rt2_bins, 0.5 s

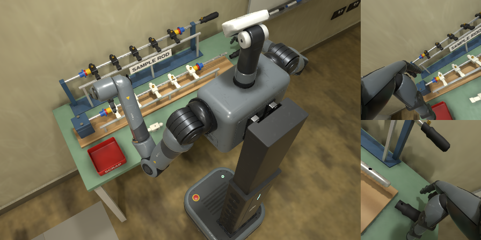R 541 -540 69, 0 0 -100, 99 -12 0, 70, tips 17 -12 122, 29 105 124, 6 43 77, -13 40 66. L 469 336 372, 0 0 -100, -100 0 0, 96, tips 17 13 122, 29 -106 123, 6 -107 125, -18 -107 121. Base. Camera -332 512 1390, 44 -30 -85, -61 -79 -4

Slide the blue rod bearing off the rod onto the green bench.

0 130 154 150 128 128 122 132 128 142 130 127 113 129 128 128 128 128 128 128 128 128 128 128 128 128 0 128 128 128 128 128 128 128 128 128 128 128 128 128 128 128
